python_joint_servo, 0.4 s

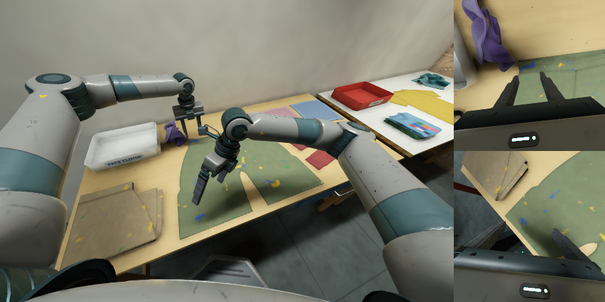R joints 75 15 -79 120 -89 82 43, 381 91 920, -25 31 -92, 82 -44 -37, 128. L joints 93 33 -104 81 94 -78 74, 700 230 878, 0 0 -100, 45 -90 0, 58. Torso joints 678. Base. Head 5 48. Camera 135 8 1402, 66 6 -75, 9 -100 0
right.servo_j([1.306, 0.257, -1.381, 2.088, -1.562, 1.436, 0.751])
right.gripper.move(0.128)
left.servo_j([1.626, 0.578, -1.819, 1.412, 1.646, -1.363, 1.283])
left.gripper.move(0.058)
torso.move(0.678)
base.move(0.000, 0.000, 0.000)
head.move(0.089, 0.838)

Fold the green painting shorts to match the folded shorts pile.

right.servo_j([1.425, 0.050, -1.521, 2.057, -1.591, 1.433, 1.193])
